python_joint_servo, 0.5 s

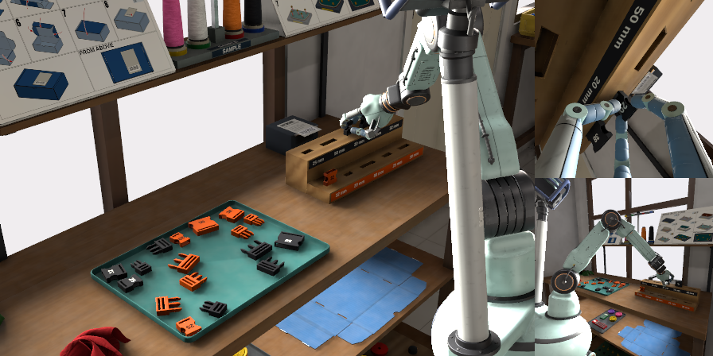R joints 40 25 105 -82 -33 57, 541 -322 128, 77 -4 -64, 64 5 77, 21, tips 0 -14 143, 20 9 145, -19 6 146. Torso joints 162. Base. Camera -492 1136 879, 61 -65 -46, -73 -68 -1
arm.servo_j([0.703, 0.432, 1.827, -1.439, -0.573, 0.994])
arm.gripper.move(0.021)
arm.move_thumb(0.000, -0.014, 0.143)
arm.move_index(0.020, 0.009, 0.145)
arm.move_middle(-0.019, 0.006, 0.146)
torso.move(0.162)
base.move(0.000, 0.000, 0.000)

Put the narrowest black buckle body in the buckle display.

arm.servo_j([0.712, 0.441, 1.862, -1.278, -0.626, 0.831])
arm.gripper.move(0.006)
arm.move_thumb(0.000, -0.015, 0.143)
arm.move_index(0.010, 0.006, 0.142)
arm.move_middle(-0.008, 0.004, 0.142)
